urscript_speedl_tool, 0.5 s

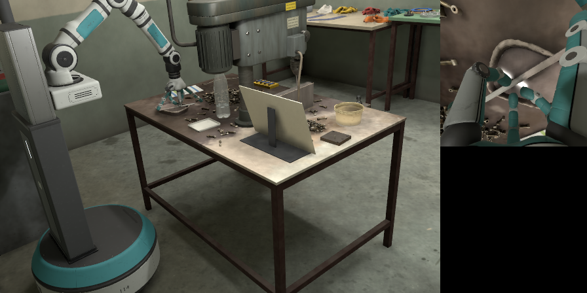R -280 690 2029, 0 100 0, -29 0 96, 24, tips 0 -20 133, 112 -37 130, 12 16 133, -12 16 133, -113 -37 129. Base. Camera 728, -4 42 91, 100 9 0

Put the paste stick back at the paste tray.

speedl(in_tool([0.055, -0.019, -0.147, -0.01, 0.01, 0.00]), a=5)
rq_move(191)
set_thumb([0.000, -0.016, 0.000])
set_index([0.000, 0.000, 0.000])
set_middle([0.008, 0.014, 0.000])
set_ring([-0.008, 0.012, 0.000])
set_little([0.000, 0.000, 0.000])
set_base([0.000, 0.000, 0.000])
